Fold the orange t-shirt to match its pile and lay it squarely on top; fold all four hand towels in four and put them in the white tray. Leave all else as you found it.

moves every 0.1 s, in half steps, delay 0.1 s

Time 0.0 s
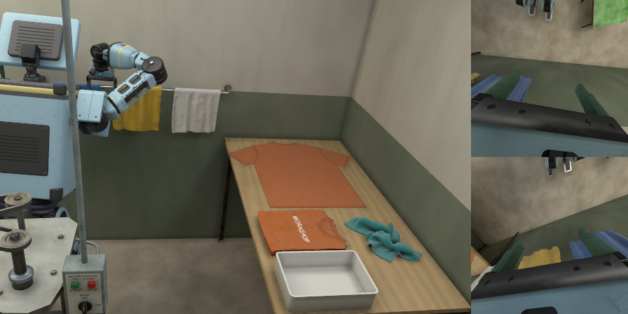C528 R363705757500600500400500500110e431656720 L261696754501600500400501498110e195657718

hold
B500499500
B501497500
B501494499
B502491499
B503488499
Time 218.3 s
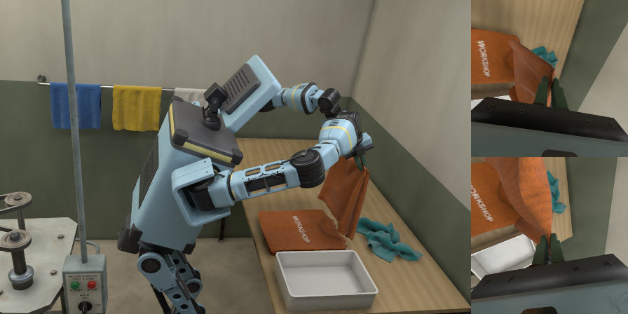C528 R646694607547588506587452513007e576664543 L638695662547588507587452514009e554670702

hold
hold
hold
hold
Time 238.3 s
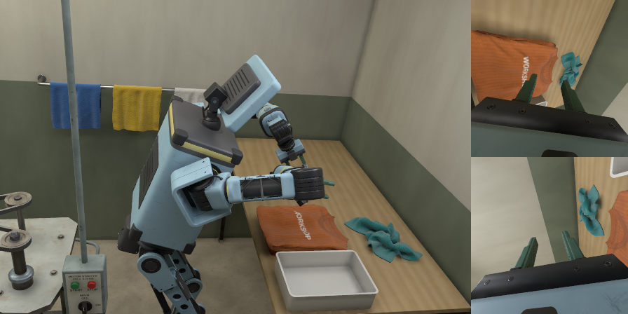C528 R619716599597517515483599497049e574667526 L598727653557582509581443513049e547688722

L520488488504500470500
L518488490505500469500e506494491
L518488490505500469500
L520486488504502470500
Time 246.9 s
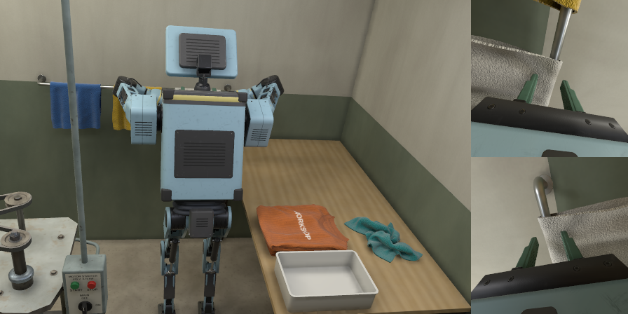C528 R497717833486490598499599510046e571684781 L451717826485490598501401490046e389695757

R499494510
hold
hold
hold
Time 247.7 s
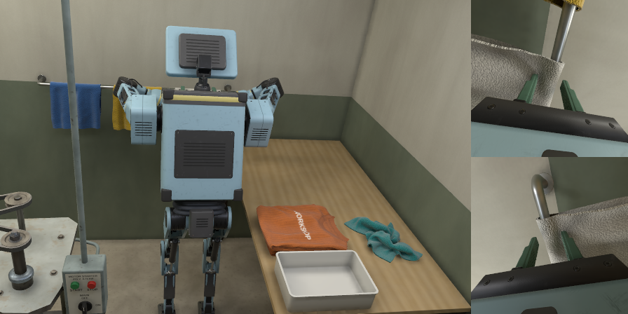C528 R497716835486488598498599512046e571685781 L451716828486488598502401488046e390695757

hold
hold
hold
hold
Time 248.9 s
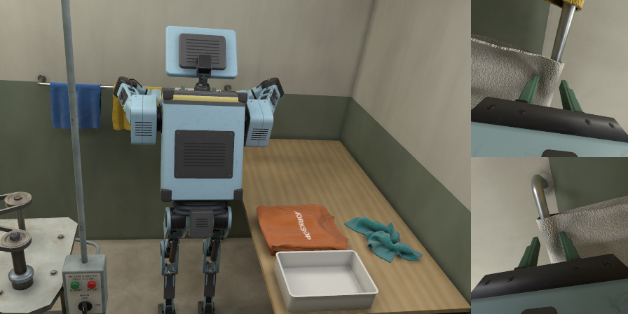C528 R497716835486488598498599512040e571685781 L451716828486488598502401488040e390695757

L500500500500500500497
R500500500500500500497
L500500500500500500497
R500500500500500500497
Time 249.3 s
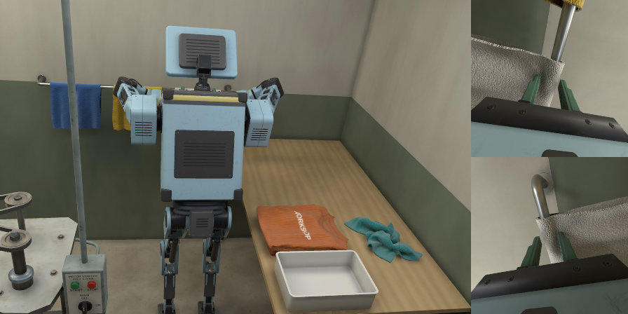C528 R497716835486488598498599512034e571685781 L451716828486488598502401488034e390695757

L500500500500500500497
R500500500500500500497
L500500500500500500497
hold
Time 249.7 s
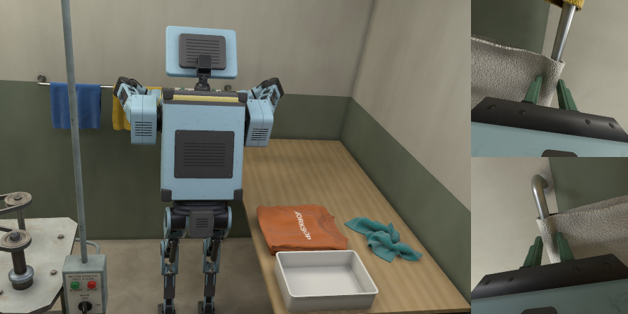C528 R497716835486488598498599512028e571685781 L451716828486488598502401488028e390695757

L500500500500500500497
hold
hold
R500500500500500500497 L500500500500500500497
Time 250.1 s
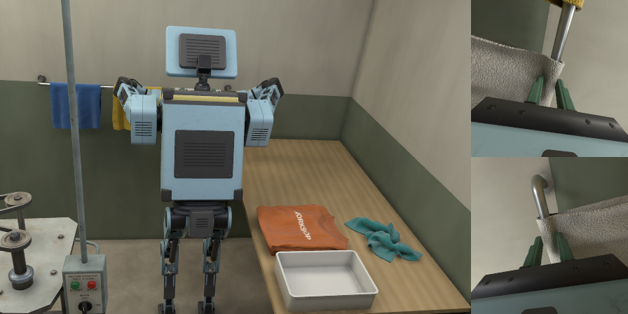C528 R497716835486488598498599512028e571685781 L451716828485488598502401488026e390695757

hold
R500500500500500500497 L500500500500500500497
R500500500500500500497
R500498500500500500497 L500502500500500500497
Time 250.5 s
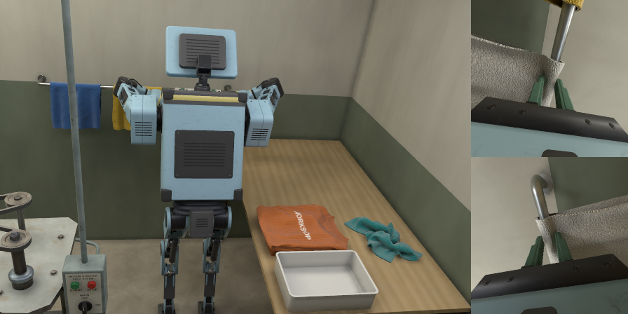C528 R497717835486488598498599512023e571685781 L451716828486488598502401488022e390695757

R500498500500500500497
R499498501501500501497 L499502501500500500497
hold
R500498503501500499497 L500500503500500500497
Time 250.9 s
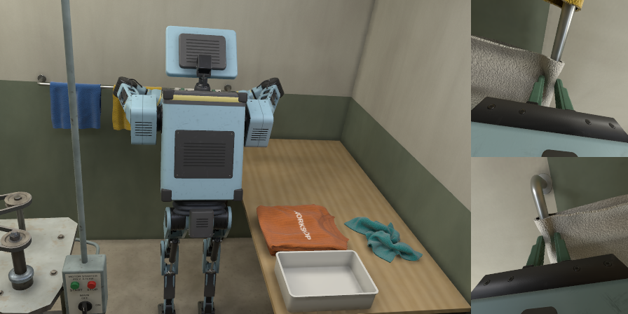C528 R497717834486488598498599512020e571685781 L451716828486488598502401488022e390695757

hold
R500496503501500501497
R500496503501500501500
R500496503501500501497
L499500501500500500497
R500496503503500500497
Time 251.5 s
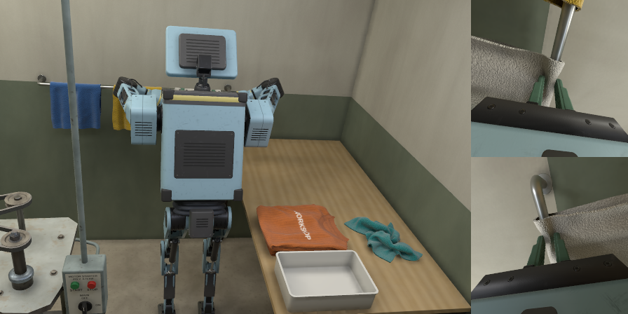C528 R497717834486489598498599511019e572685781 L451716828486488598502401488021e390695757

hold
R499496504501500501497 L500500503500500500497
hold
R499496504500500500497
L500500503500500500497
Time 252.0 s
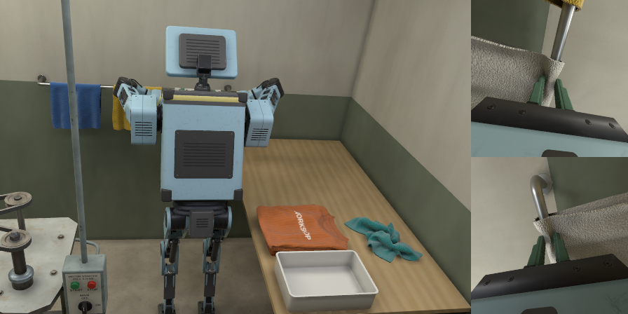C528 R497717834486489598498599511018e572685781 L451716828486488598502401488021e390695757

R499496504503500500497
L499500504500500500497
R499496504501500501497
L499500504500500500497
R500496506501500501497
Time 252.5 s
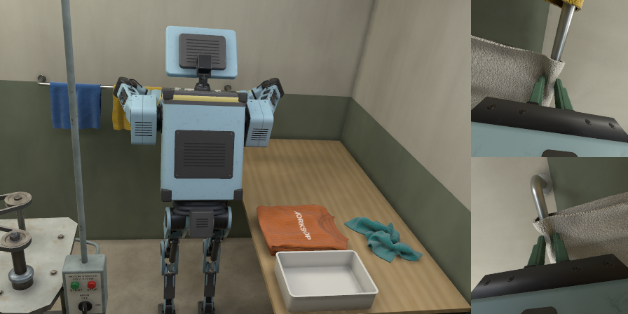C528 R497717834486489598498599511017e572685781 L451716827486487598502401488020e390695757

R500496506503500500500
R500496506503500500497
L499500504500500500497
R500496506501500501497
R500496506501500501505 L499500504500500500495
R499496504
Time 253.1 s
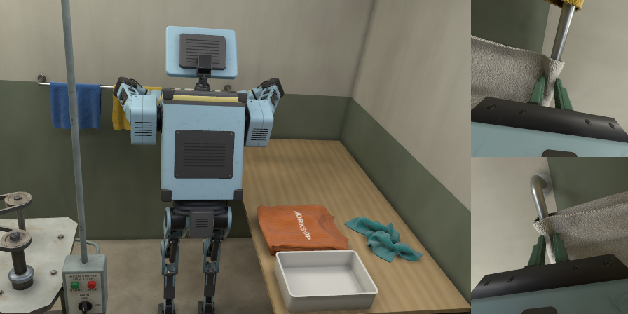C528 R497717834485489598498599511015e572686781 L451716827486487598502401488019e390695757

R499496504503502500505 L499500504
L499500504
R500496506501500501505 L497500503500500500495
R500496503 L499500501
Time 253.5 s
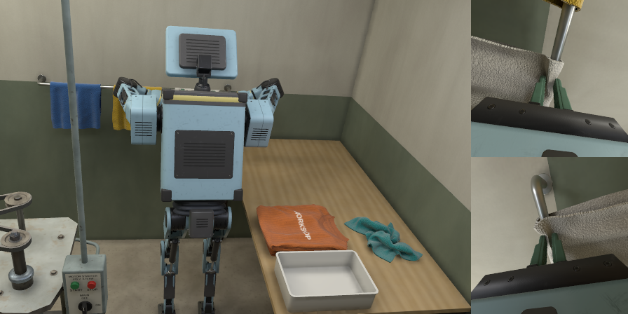C528 R497717833486488598498599511008e572686781 L451717826486488598502401488014e389695757

R501496504501500499505 L499500504500500500496
R501498504501500499500 L499500504
R500502503500500500505 L499498501500500500497
R501502501
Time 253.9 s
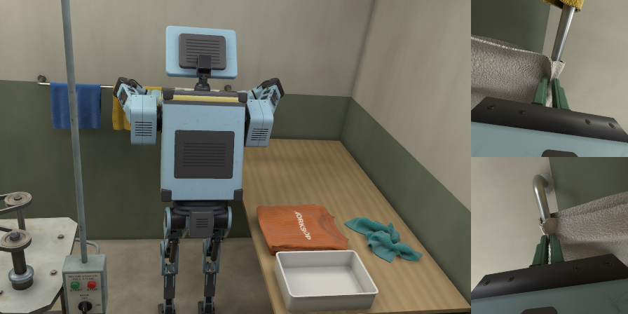C528 R497716833485488598498599512005e572686781 L451717826486488598502401488009e389696757

R500502500500500500505 L499498501500498500497
R500502500
R501502499 L500500500500500500500
R501502499
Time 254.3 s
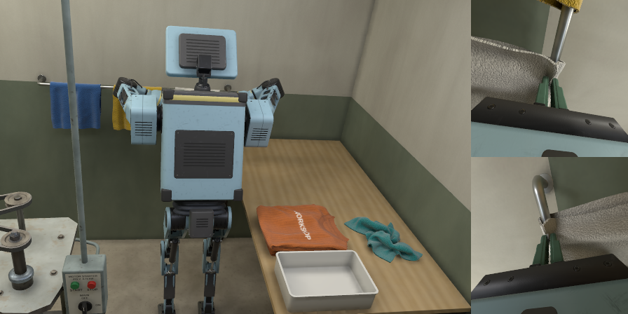C528 R497716833485488598498599512005e572686781 L451717826485488598502401488007e389696757

R500502497 L500500500
R500500497 L500500497
R500500497
R501500496 L500502497
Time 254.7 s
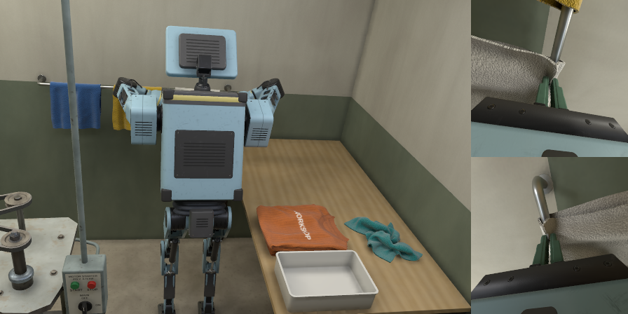C528 R497717832485488598498599512005e572686781 L451717825486488598502401488006e389696757

R500500494 L501502496
R500500494 L501500496
R500500494 L501500496
R501500496 L501500496500500500497e501494501
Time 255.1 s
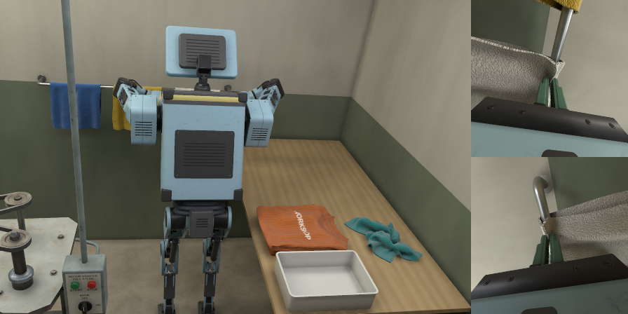C528 R497717831485488598498599512005e572686781 L452717824486488598502401488006e389696757

R501500496 L501500496e501494501
R501500496 L501500496500500500505e500496500
L500500494
R500500497
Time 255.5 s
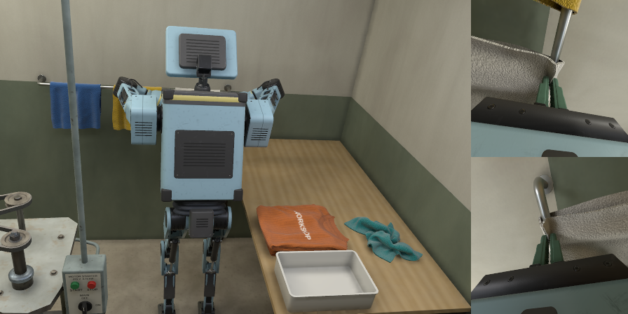C528 R497717830485488598498599512005e572686781 L452717823486488598502401488006e390695757

hold
hold
R500500500
hold
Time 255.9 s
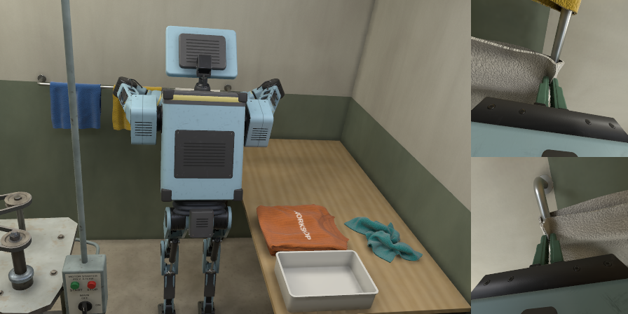C528 R497717830485488598498599512005e572686781 L452717823486488598502401488006e390695757

hold
hold
hold
hold
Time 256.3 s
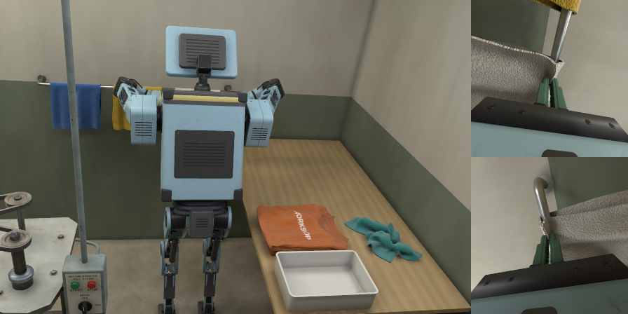C528 R497717830485488598498599512005e572686781 L452717823486488598502401488006e390695757

hold
R500490497497500500490 L500490497497500500490
R501480493496500499500e504478496 L501480493496500499500
R503470489493500499500 L503470489493500499500
R503464486491500497500 L501464487490500499500
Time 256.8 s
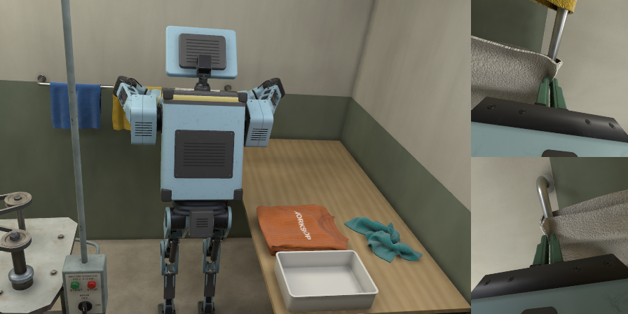C528 R497714829485490598499600510005e574683780 L452714822486490598501400491005e388693757

R503452489489500497500 L501450490490500499500
R501448493486502497500 L501448490487500499500e493460490
R500444494486500497500 L501444493486500497500e494452489
R499442496486500497500 L500442497486500497500
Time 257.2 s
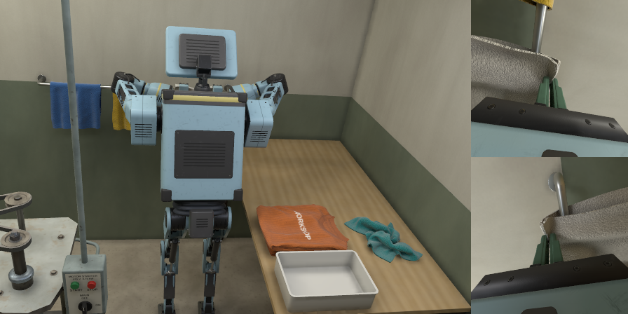C528 R498704827486499599500600501005e577674776 L452704820486499599500400499005e386684755

R500442497486500497500 L499442499484500499500
R499442499486500497500e511454477 L497440497484500499500e496478490
R499442499486500497500 L497440497486500497500e494462486
R497440497486500497500 L496442499486500497500e497450483
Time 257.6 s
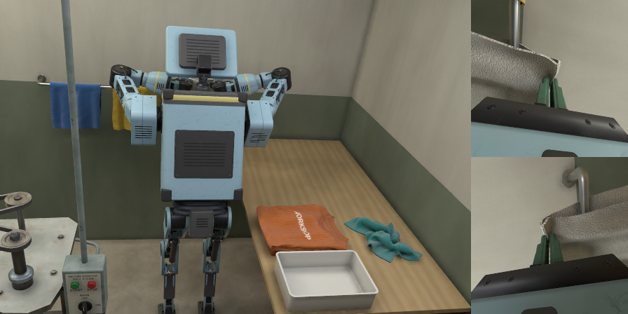C528 R497691826486510598501599490005e580665772 L452691819486511598498401511005e385677752

R499440499484500496500 L497440497487500499500
R497440497484500496500 L497440497486498497500
R497442497486500497500 L497440497484498499500
R497442497486500497500 L497440497484500499500
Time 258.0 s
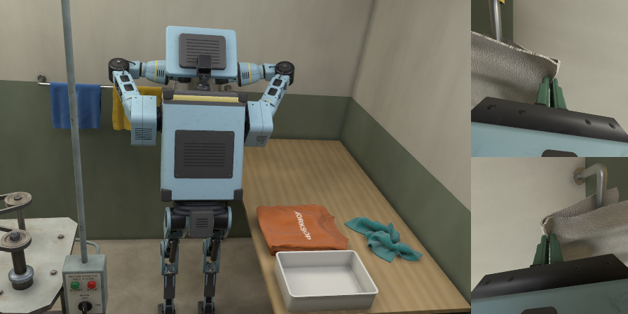C528 R497678825486522597503598479004e581657767 L451678819486521597497402521005e385668749

R497442494486500497500 L499440496487500499500
R496442493487500496500e493464479 L497440494487500499500
R496442493489502497500 L497440492487500499500
R497444492487502499500 L494442492489500497500e505464483
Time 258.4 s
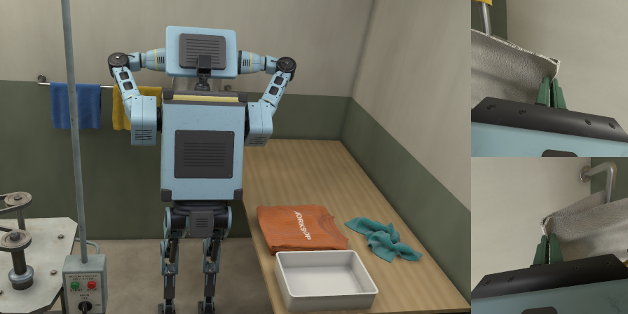C528 R496665824486531594505595469004e580650763 L451665817486531594496405531005e386661746

R497450492489500497500 L496450493489500497500
R498456493491500497500e489490497 L497458492490500499500
R497466494493500499500e492498503 L498468493493500499500
R497476497493500499500e492502506 L499474496494500500500
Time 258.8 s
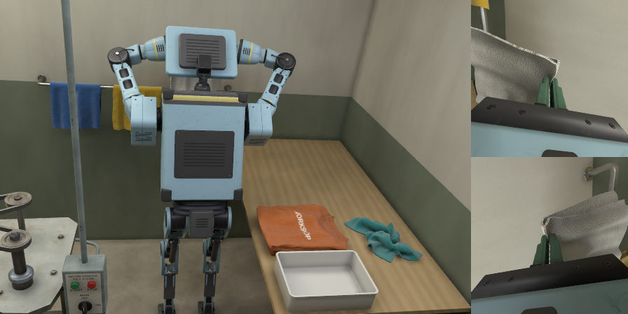C528 R495655822487539591506592462004e578648762 L450655815487539591494408538005e387656744

R499486499 L499484499
hold
hold
hold
